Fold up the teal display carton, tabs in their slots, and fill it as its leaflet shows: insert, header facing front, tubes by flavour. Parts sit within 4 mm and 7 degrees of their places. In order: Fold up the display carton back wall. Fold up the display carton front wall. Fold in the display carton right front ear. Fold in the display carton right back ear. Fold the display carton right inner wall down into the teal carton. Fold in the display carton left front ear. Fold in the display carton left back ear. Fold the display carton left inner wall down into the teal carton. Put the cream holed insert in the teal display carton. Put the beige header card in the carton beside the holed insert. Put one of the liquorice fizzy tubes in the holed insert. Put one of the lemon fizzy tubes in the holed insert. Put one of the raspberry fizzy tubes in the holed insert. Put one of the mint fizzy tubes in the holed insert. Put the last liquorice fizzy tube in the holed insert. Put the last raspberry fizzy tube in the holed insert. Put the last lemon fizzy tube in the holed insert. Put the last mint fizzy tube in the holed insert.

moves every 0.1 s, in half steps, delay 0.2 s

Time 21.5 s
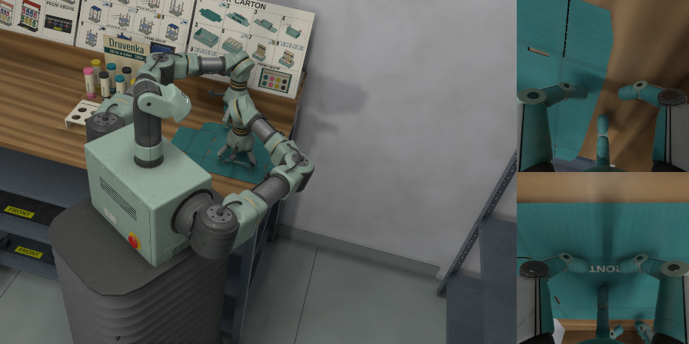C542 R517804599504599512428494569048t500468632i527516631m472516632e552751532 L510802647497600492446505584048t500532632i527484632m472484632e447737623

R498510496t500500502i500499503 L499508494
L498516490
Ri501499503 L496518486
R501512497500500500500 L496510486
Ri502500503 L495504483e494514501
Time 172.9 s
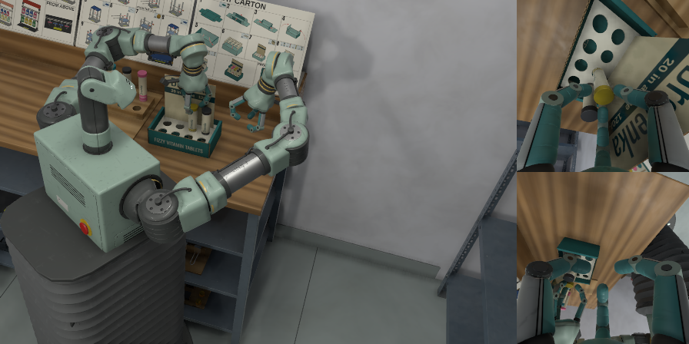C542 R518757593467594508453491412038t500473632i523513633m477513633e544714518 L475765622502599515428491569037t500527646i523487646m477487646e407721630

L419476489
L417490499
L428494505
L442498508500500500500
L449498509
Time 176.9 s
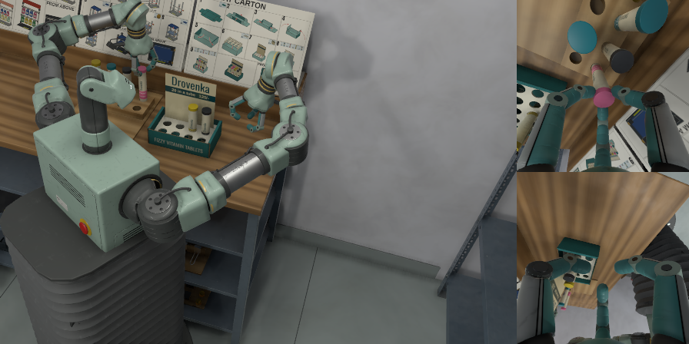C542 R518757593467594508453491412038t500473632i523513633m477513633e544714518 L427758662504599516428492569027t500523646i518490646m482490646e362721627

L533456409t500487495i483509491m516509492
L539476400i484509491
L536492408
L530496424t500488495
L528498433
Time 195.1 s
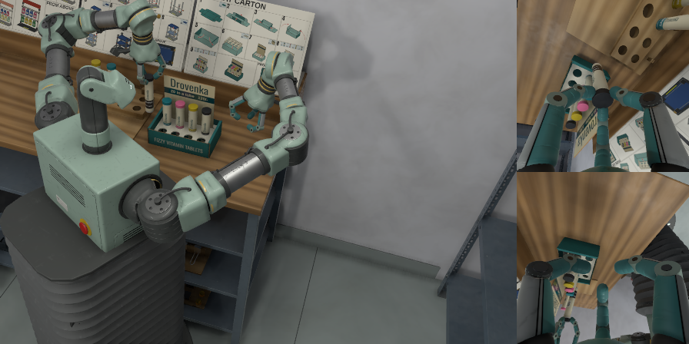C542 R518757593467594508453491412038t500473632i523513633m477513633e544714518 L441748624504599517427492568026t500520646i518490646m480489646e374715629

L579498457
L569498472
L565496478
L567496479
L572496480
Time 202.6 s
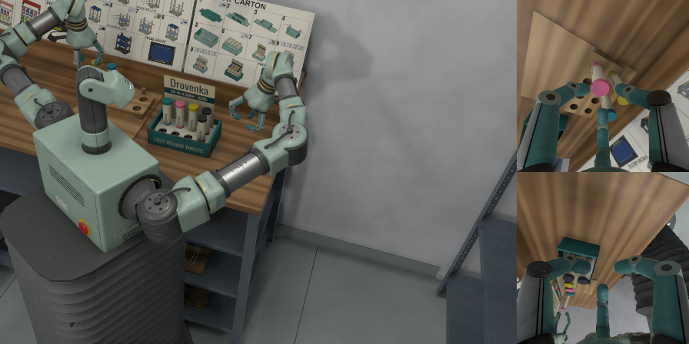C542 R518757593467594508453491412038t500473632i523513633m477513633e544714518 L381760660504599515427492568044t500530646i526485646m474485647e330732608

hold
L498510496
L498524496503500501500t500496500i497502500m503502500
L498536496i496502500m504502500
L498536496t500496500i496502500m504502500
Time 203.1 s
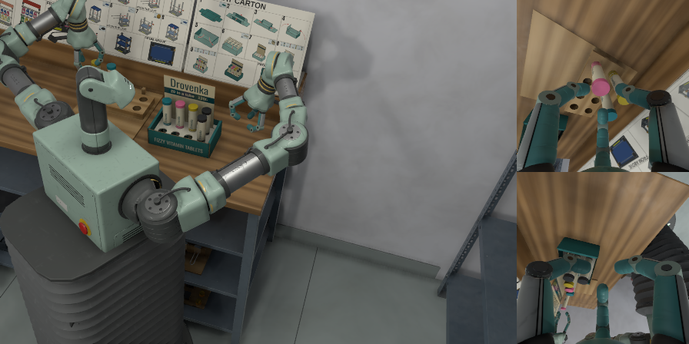C542 R518757593467594508453491412038t500473632i523513633m477513633e544714518 L381763660504599516428492568041t500528646i525486646m475485647e329732608

L498524496t500496500i496502500m504502500
L499510498500502500500t500496500i496503500m504503500
Lt500496500i496503500m504503500
L501496497t500496500i496503500m504503500
Lt500498499i497502498m504502498
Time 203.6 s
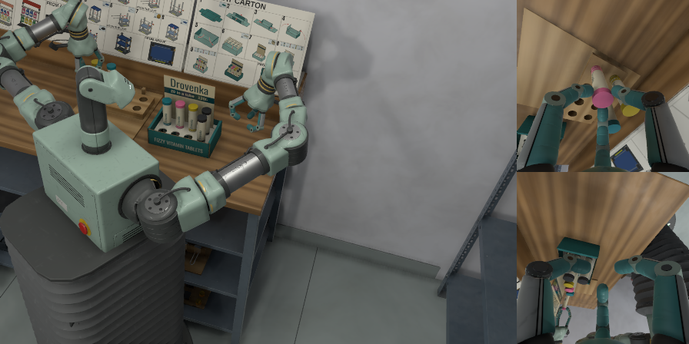C542 R518757593467594508453491412038t500473632i523513633m477513633e544714518 L381768660504599516428491569030t500522647i520489647m480489647e328733607

L500494496t500493497i490506495m510506495
L500478496t500488494i484509491m517509491
L500454496t500486494i483509491m517509491
L508424492t500487494
L518406486
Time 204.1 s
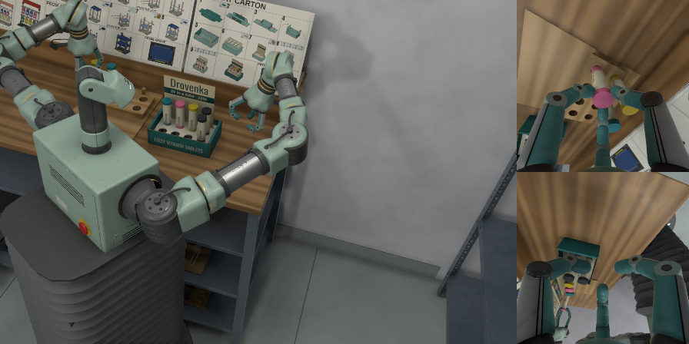C542 R518757593467594508453491412038t500473632i523513633m477513633e544714518 L381765659504599516428491569027t500521646i519490646m481489646e329733607

L539410470m516510491
L560430457
L569460448
L569480448e530476520
L560492452e524478516
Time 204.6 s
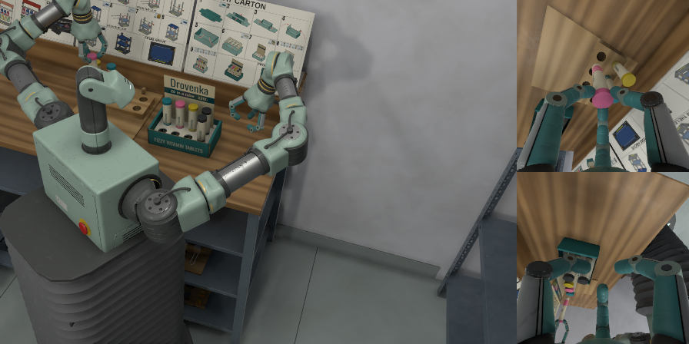C542 R518757593467594508453491412038t500473632i523513633m477513633e544714518 L390749653504599516428491569027t500521646i519489646m481489646e336727613

L557494456e524480516
L566496452e538478523
L580496443
L575496448
L563496455
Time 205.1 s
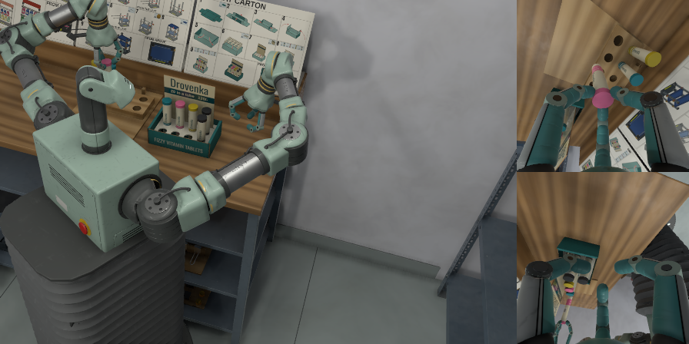C542 R517757593467594508453491412038t500473632i523513633m477513633e544714518 L405748643503599516428491569027t500521646i519489646m481489646e343723617

L560498458
L571496452e562480528
L577496447e569478529
L576496449e570478526
L566496456
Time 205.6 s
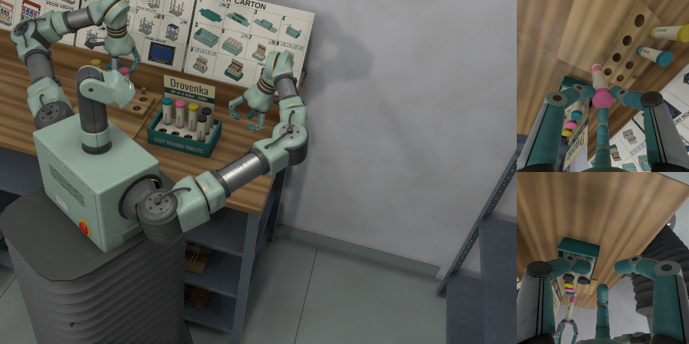C542 R518757593467594508453491412038t500473632i523513633m477513633e544714518 L422748632503599516428491569027t500521646i519489646m481489646e355718623

L561496460
L572496456499500498500
L592496445
L611496439
L619498442
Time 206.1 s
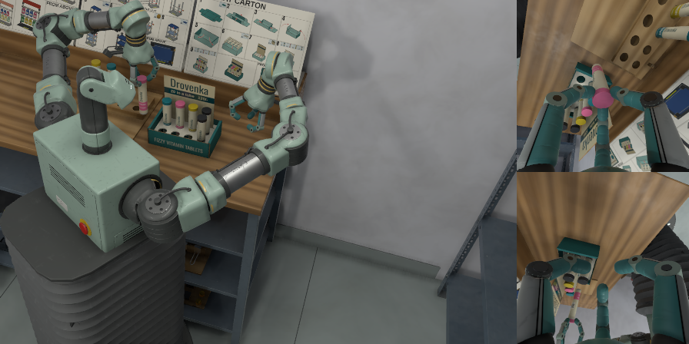C542 R517757593467594508453491412038t500473632i523513633m477513633e544714518 L437748623504599516428491569027t500521646i519489646m481489646e372715628

L607508456
L588518471
L556532484
L531538491499500498500
L511530495
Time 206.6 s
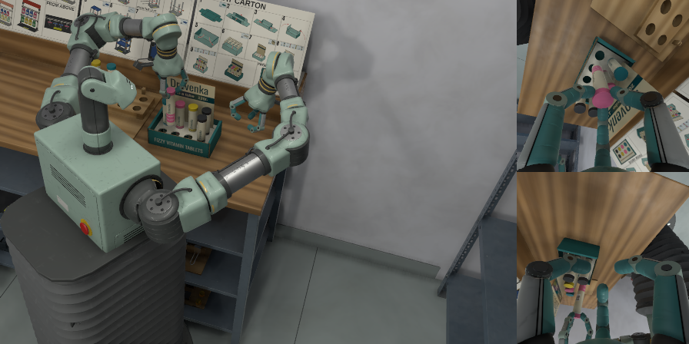C542 R518757592467594508453491412038t500473632i523513633m477513633e544714518 L460751615503599516428491569027t500521646i519489646m481489646e396715631

hold
hold
hold
hold
hold
hold
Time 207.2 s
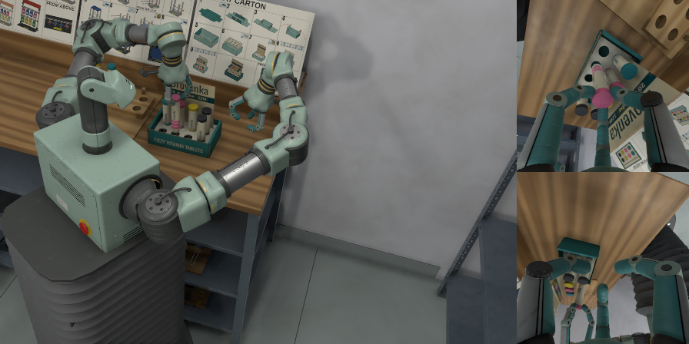C542 R518757593467594508453491412038t500473632i523513633m477513633e544714518 L461756614504599515428492569027t500521646i519489646m481489646e397718631

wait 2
L498506496499500503500
L498516496
L499526498499498503500
L499530498
L499540498
L498548496
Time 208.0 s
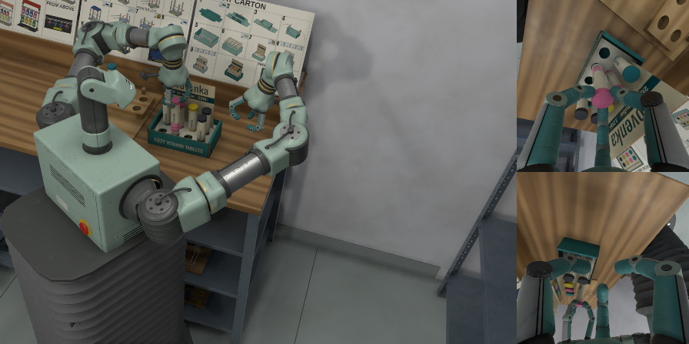C542 R518757593467594508453491412038t500473632i523513633m477513633e544714518 L461761614503599515427492568027t500521646i519489646m481489646e397721632

L499546498
L499536498
L499518498
L498506496
hold
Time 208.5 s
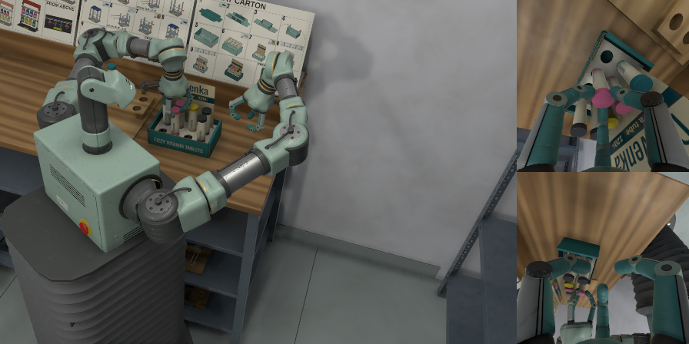C542 R518757593467594508453491412038t500473632i523513633m477513633e544714518 L461769615503599515427492568027t500521646i519489646m481489646e397727632

L500498496
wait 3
Lt500494497i491504496m509505496
Lt500499500i499500500m501500500
Lt500501500i501499500m499499500
Lt500503500i502499500m498499500
Li502499500m498499500
Li502499500
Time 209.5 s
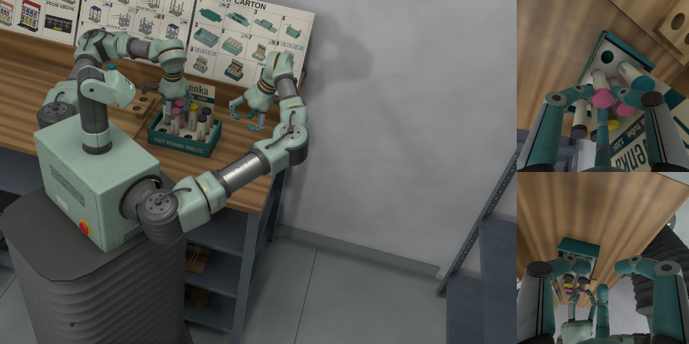C542 R518757592467594508453491412038t500473632i523513633m477513633e544714518 L461769614503599515427492568031t500523646i520488646m479488646e397728632

Lt500501500
Lt500502500i502499500m499499500
L498496496m499499500
L498494494m499499500
L498484494
L498470496t500501500
L492454501
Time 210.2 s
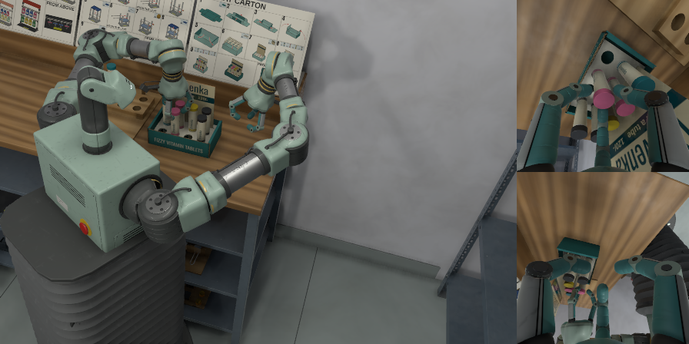C542 R518757593467594508453491412038t500473632i523513633m477513633e544714518 L461769614503599515427492568037t500526646i523487646m477487646e397727632

L478446510t500501501
L456452524t500503500i503498500m497498500
L429468537t500503500
L410484550t500502500
L401492558
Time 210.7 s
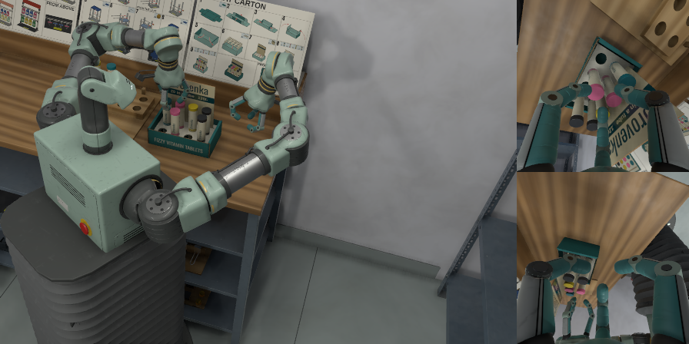C542 R518757592467594508453491412038t500473632i523513633m477513633e544714518 L454759618503599515427492568042t500529646i525485646m475485646e389721632

L410496554
L430496544
L446498537
L450496539
L438498549
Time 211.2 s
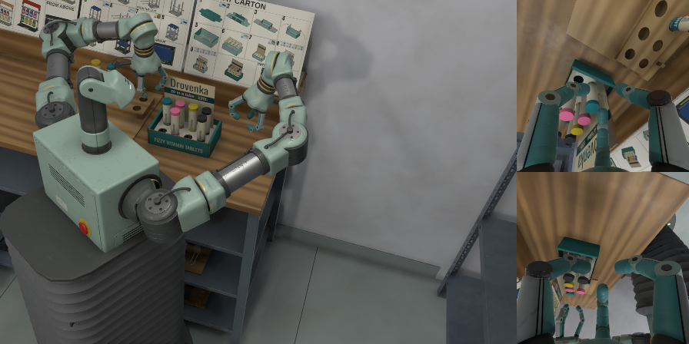C542 R517757593467594508453491412038t500473632i523513633m477513633e544714518 L436759630503599515428492568044t500530646i526485646m474485646e368722629

L422496560502500499500
L408498570
L403496577
L403498579
L405496578
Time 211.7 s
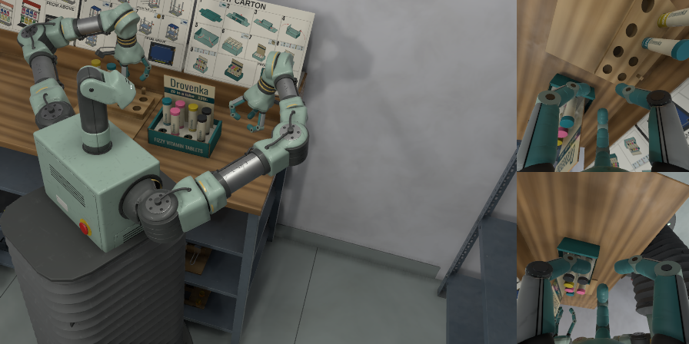C542 R517757593467594508453491412038t500473632i523513633m477513633e544714518 L416759646504599515428492568044t500530646i526485646m474485646e351725622

L405496578503500501500
L405496578
L405498578
L407498577
L420500567502500499500
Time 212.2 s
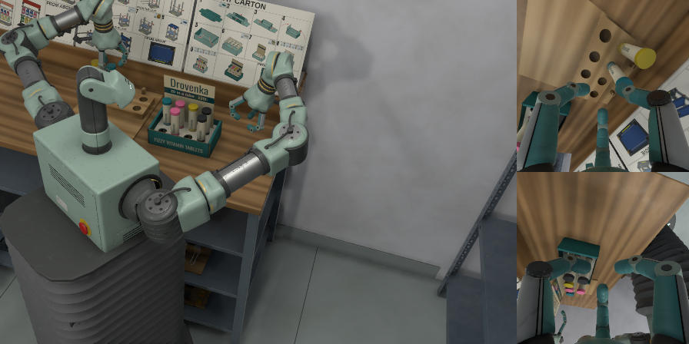C542 R518757593467594508453491412038t500473632i523513633m477513633e544714518 L395759664504599515428492569044t500530646i526485646m474485646e341727616

L439504550
L463506529
L483502512503500501500
hold
hold
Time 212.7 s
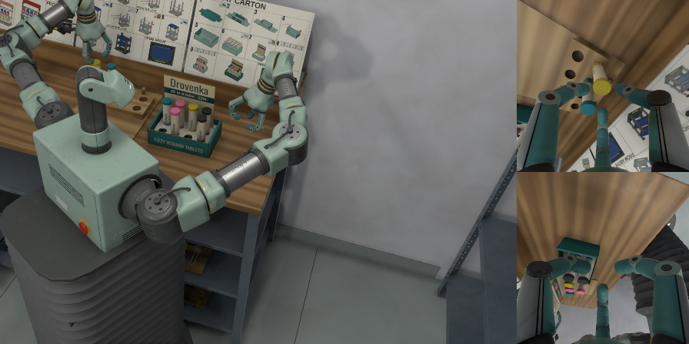C542 R518757593467594508453491412038t500473632i523513633m477513633e544714518 L384761673504599515428492569044t500530646i526485646m474485646e338728615

hold
hold
L501512497
L501526497t500496500i497502500m503502500
L501536497m504503500
L501534497t500496500i496502500
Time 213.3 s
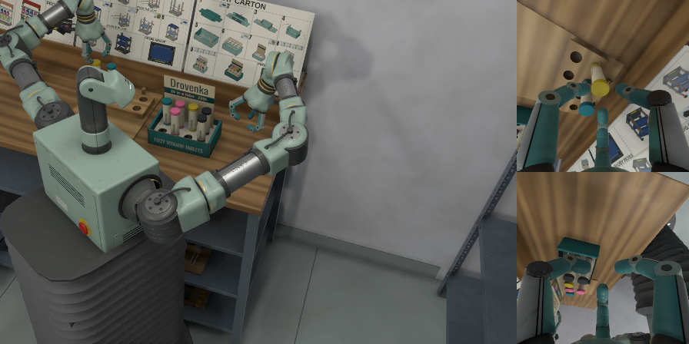C542 R518757593467594508453491412038t500473632i523513633m477513633e544714518 L384763674504599516428492569043t500529646i526485646m474485646e338729615

L500522496t500496500i496502500m504503500
Lt500496500i496502500m504502500
L500498496t500496500i496502500m504502500
Lt500496500i496502500m504502500
L501496497t500499499i498502499m503502499
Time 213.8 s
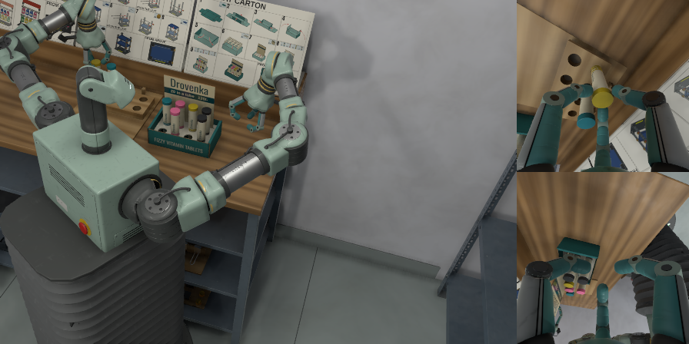C542 R518757593467594508453491412038t500473632i523513633m477513633e544714518 L384768674504599516428492569031t500523646i520488646m480488647e336730614

Lt500494497i491506496m510505495
Lt500488494i485509492m516509491
L500486496t500486494i483509491m517510491
L500466496
L501438493
L504414485
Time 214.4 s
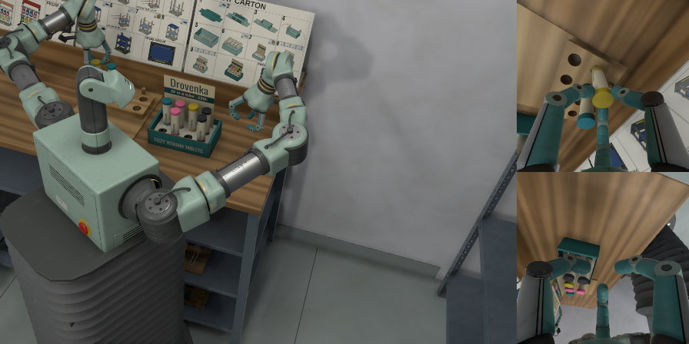C542 R518757593467594508453491412038t500473632i523513633m477513633e544714518 L384766674504599516428492568027t500521646i519489646m482489646e337730614

L512408467t500488495
L519418444
L537444425
L557468416
L577486412e517484510
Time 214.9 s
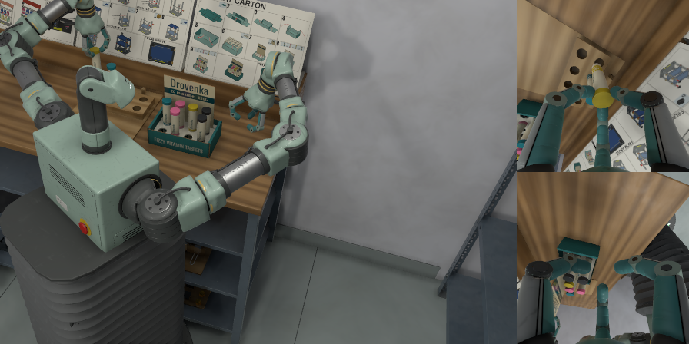C542 R518757593467594508453491412038t500473632i523513633m477513633e544714518 L386751667504599516428492568027t500521646i519489646m481489646e339726615

L589496409e529478516
L595496408
L599496407
L600496409
L600496409
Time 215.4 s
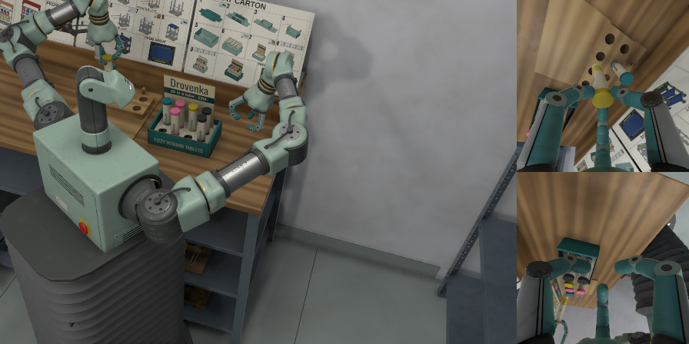C542 R518757593467594508453491412038t500473632i523513633m477513633e544714518 L405748648503599517428491568027t500521646i519489646m482489646e345722618

L600498409e583476536
L600498409e596474535
L601496410e608476534
L603496412497500499500e618482531
L600496413e623488527
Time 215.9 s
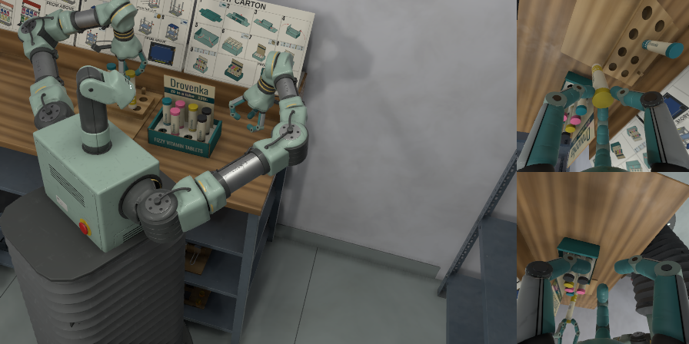C542 R518757593467594508453491412038t500473632i523513633m477513633e544714518 L427748628503599517428491568027t500521646i519489646m481489646e363716626

L591498419
L577496432
L558498448e580488502
L553496457e569486498
L564496457e578484494
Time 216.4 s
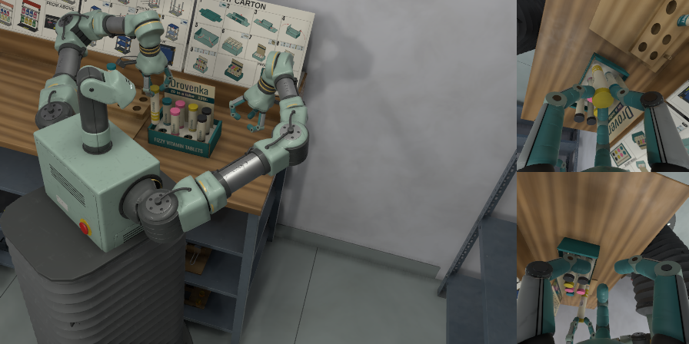C542 R518757593467594508453491412038t500473632i523513633m477513633e544714518 L448748611503599516428491568027t500521646i519489646m481489646e388713630

L581496465
L591496484
L585502511
L566512532
L542526536
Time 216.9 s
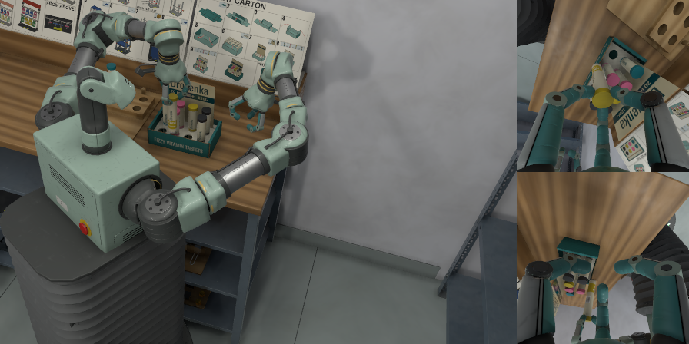C542 R518757592467594508453491412038t500473632i523513633m477513633e544714518 L466748605503599515428492568027t500521646i519489646m481489646e406710628

L522538530
L509536516
hold
hold
hold
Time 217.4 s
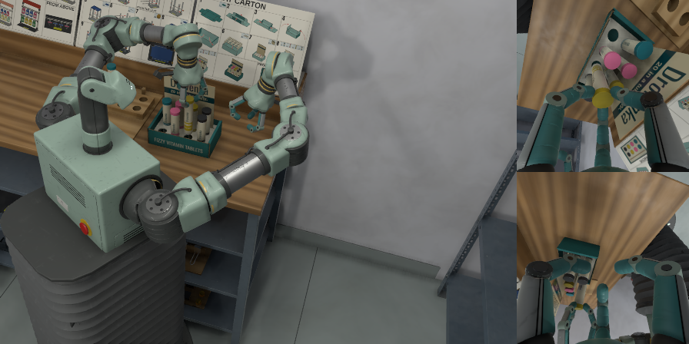C542 R518757593467594508453491412038t500473632i523513633m477513633e544714518 L472756612503599515428492569027t500521646i519489646m481489646e408715629

L498506496498500501500
L497516499
L497526499
L497528499
L498538496
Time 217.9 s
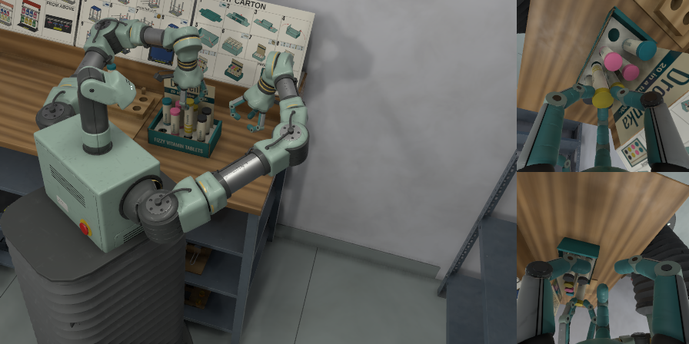C542 R518757592467594508453491412038t500473632i523513633m477513633e544714518 L472758612503599515428492569027t500521646i519489646m481489646e408717630

L498546496
L498546496
L499536498
L499520498
hold
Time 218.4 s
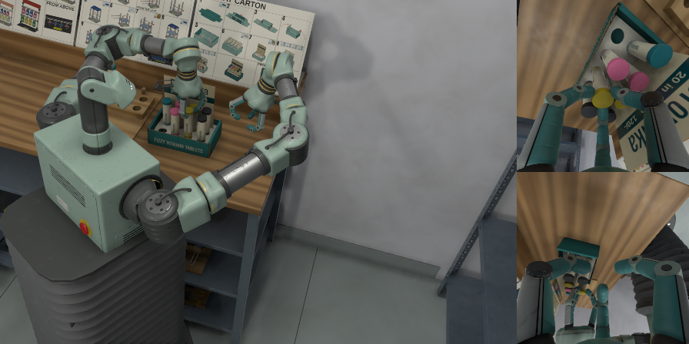C542 R518757593467594508453491412038t500473632i523513633m477513633e544714518 L472768612503599515428492569027t500521646i519489646m481489646e407724631

hold
hold
Lt500491496i487507494m512508494
Lt500497499i496502498m504503498
Lt500501500i501500500m499500500
Lt500502500i502499500m498499500
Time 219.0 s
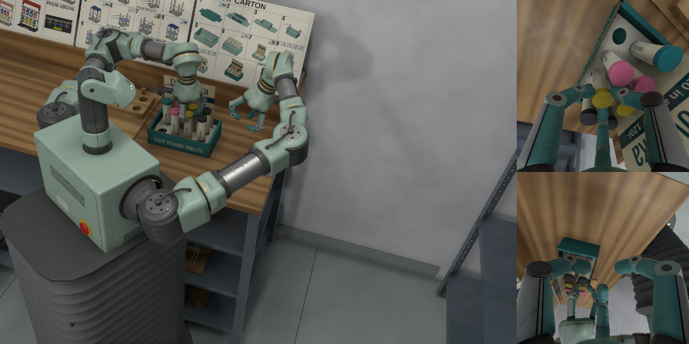C542 R518757592467594508453491412038t500473632i523513633m477513633e544714518 L472769612503599515428492569028t500522646i519489646m481490646e407725631

Lt500503500i503499500m498498500
Li502499500
Li501499500
Lm499499500
Lt500501500i501499500m499499500
L500496496t500502500m498499500
L499492494
L498476494
L495458498
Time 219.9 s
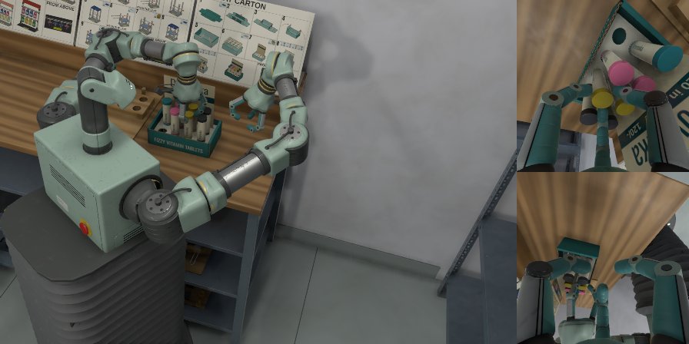C542 R518757592467594508453491412038t500473632i523513633m477513633e544714518 L472769612503599515428492569037t500526646i523487646m477487646e408725631

L479446507
L457448516t500503500i503498500m497499500
L424462531
L402478540
L401492543
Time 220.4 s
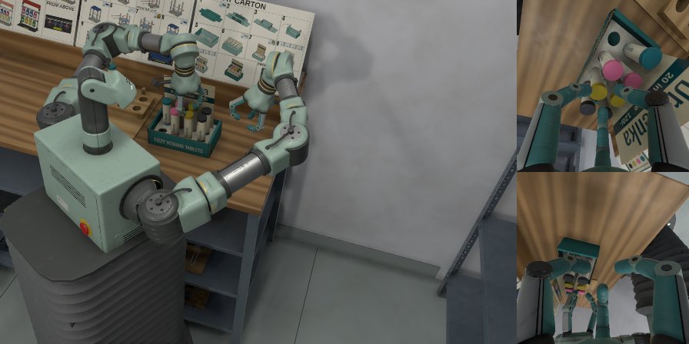C542 R518757592467594508453491412038t500473632i523513633m477513633e544714518 L466760614503599515428492569042t500529646i525485646m475486646e400718631

L414496537
L430498530
L438498527
L432498538
L424496551
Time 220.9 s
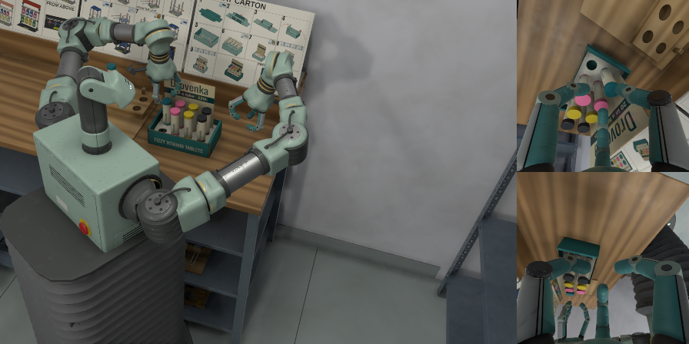C542 R518757593467594508453491412038t500473632i523513633m477513633e544714518 L447759623504599514428493569044t500530646i526485646m474485646e379719630

L431496552502500499500
L445496544
L447496549
L438496564
L421498580
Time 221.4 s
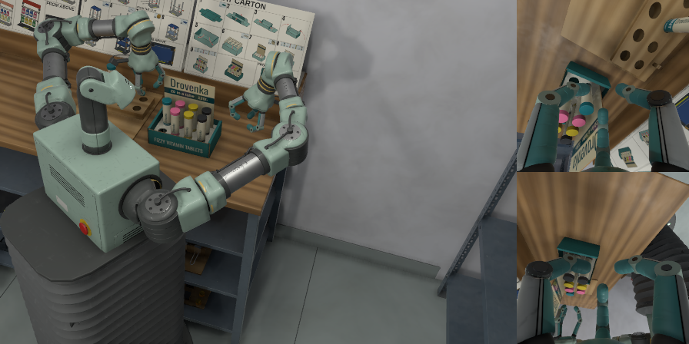C542 R517757593467594508453491412038t500473632i523513633m477513633e544714518 L433759633504599515428493569044t500530646i526485646m474485646e363721627

L412498588
L405498593503500501500
L406496595
L410496594
L415498589
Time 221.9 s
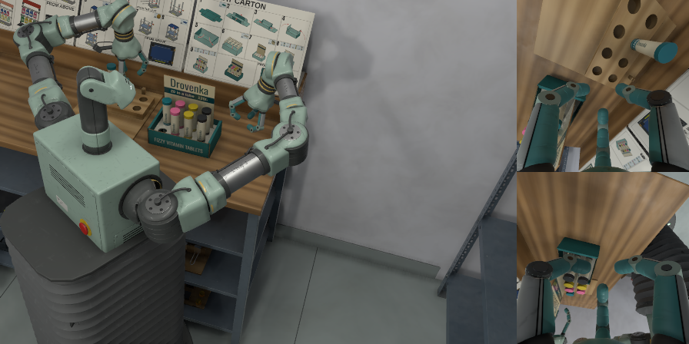C542 R517757593467594508453491412038t500473632i523513633m477513633e544714518 L415759652504599515428492569044t500530646i526485646m474485646e349724621

L431504572
L448506551
L472506525
L489500509
hold
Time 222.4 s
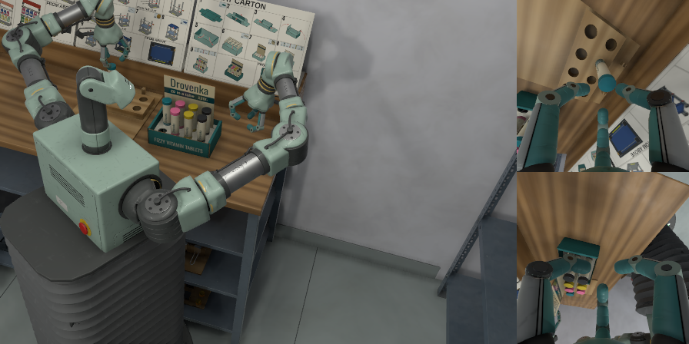C542 R518757593467594508453491412038t500473632i523513633m477513633e544714518 L398760670504599515428492569044t500530646i526485646m474485646e344726619

hold
hold
hold
hold
L503496497
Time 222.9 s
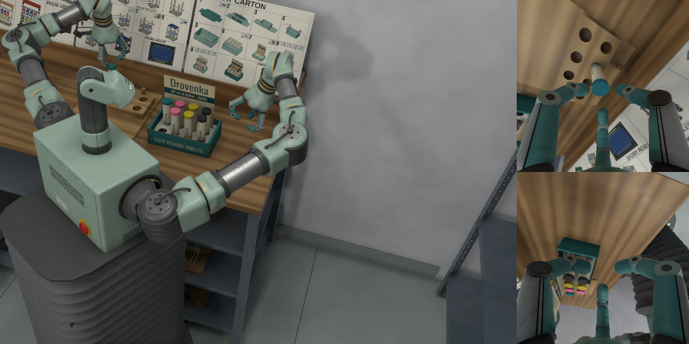C542 R518757593467594508453491412038t500473632i523513633m477513633e544714518 L398760670503599516428492569044t500530646i526485646m474485646e344726619

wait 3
L498496496
hold
L498504496
L498518496502500499500
L498530496t500496500i497502500m504502500
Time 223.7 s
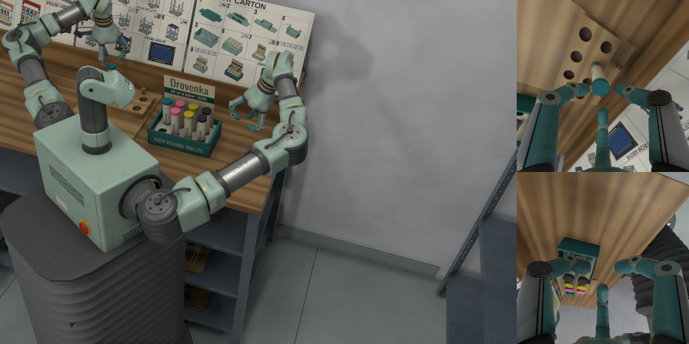C542 R518757593467594508453491412038t500473632i523513633m477513633e544714518 L398761670503599516428492569044t500530646i526485646m474485646e344726619

L498536496
L498530496t500496500i497502500m504502500
Lt500496500i496502500m504502500
Lt500496500i497502500m504502500
Lt500496500i496502500m504502500
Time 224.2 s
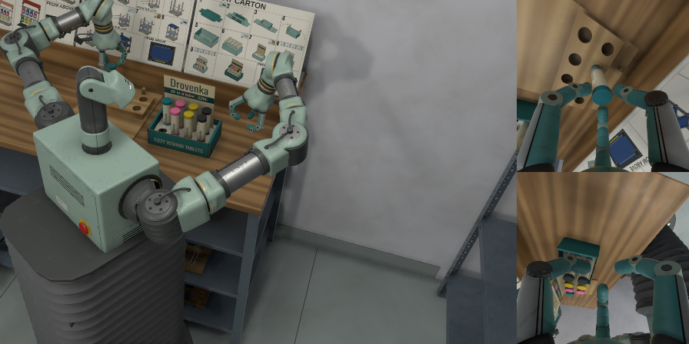C542 R518757593467594508453491412038t500473632i523513633m477513633e544714518 L398767670504599516428491569036t500526646i523486646m477487646e342728618

Lt500496500i496502500m504502500
Lt500501500i496502500m499500500
L499486498t500496498i495504497m506504497
L501468497t500490496i489507494m513508493
L504442494m514507494
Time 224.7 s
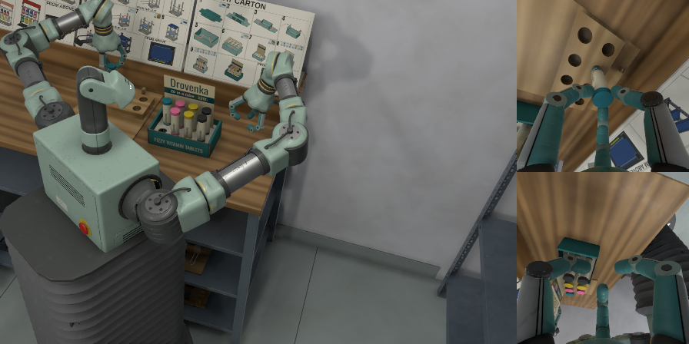C542 R518757593467594508453491412038t500473632i523513633m477513633e544714518 L398767670504599516428491569029t500522646i519489646m480489646e342728618

L507416486
L518408470i489506495m513507494
L531418452t500489495i486507493m514509493
L541442434t500488495i485508493m516510492
L547468427t500487494i484509492m516510491
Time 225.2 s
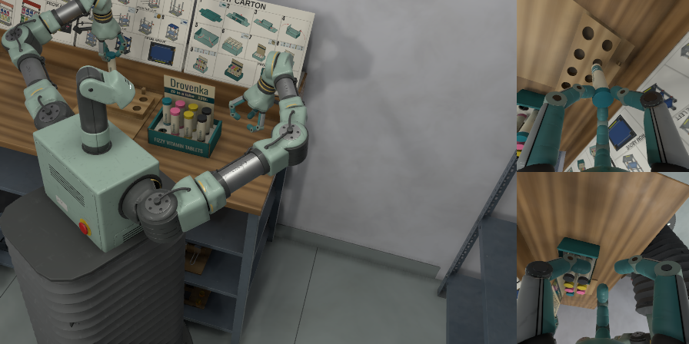C542 R518757593467594508453491412038t500473632i523513633m477513633e544714518 L401752666504599517428491569027t500521646i519489646m481489646e346723619

L543486433
L537496445
L533496455
L530496459
L530496459
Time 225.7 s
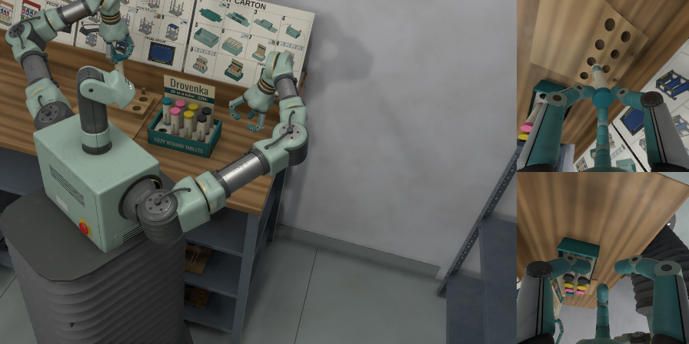C542 R518757593467594508453491412038t500473632i523513633m477513633e544714518 L411748652504599517428491569027t500521646i519489646m482489646e349721620

L528496459497500499500e516490506
L531496460
L531496460
L534496459
L537496455
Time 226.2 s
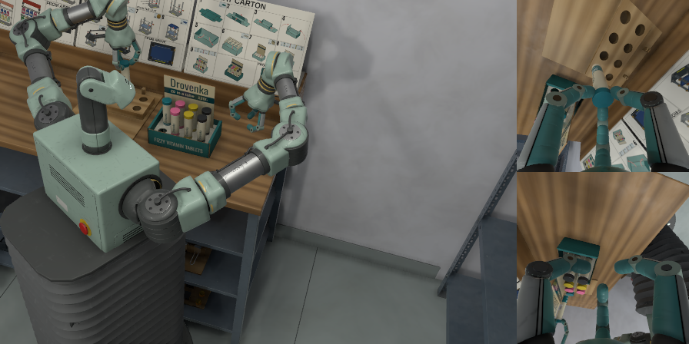C542 R518757593467594508453491412038t500473632i523513633m477513633e544714518 L417748645504599516428492569027t500521646i519489646m482489646e352719622

L540496456
L539496459
L536496463
L534496463i484508492m516511492
L532496464
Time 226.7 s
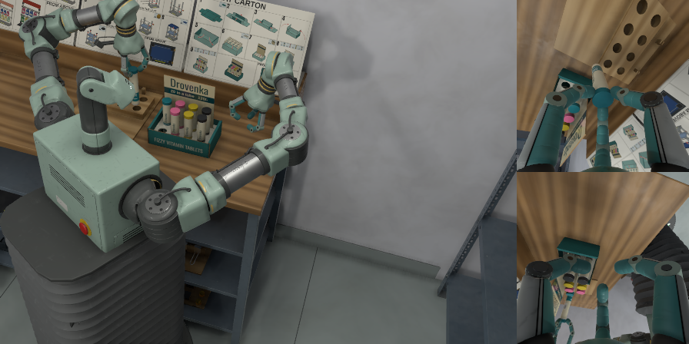C542 R518757593467594508453491412038t500473632i523513633m477513633e544714518 L426748635504599516428492569027t500521646i519489646m482489646e359718625

L535496465
L535498465
L538498466
L536496467
L536496467
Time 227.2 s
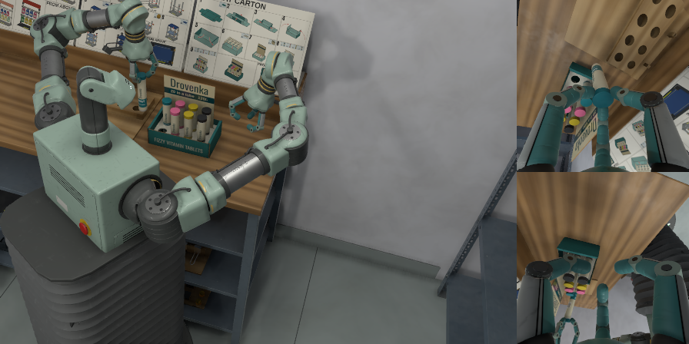C542 R518757593467594508453491412038t500473632i523513633m477513633e544714518 L434748628504599516428492569027t500521646i518489646m481489646e366717627

L538496466
L542496462
L548502460
L554512459
L550526465
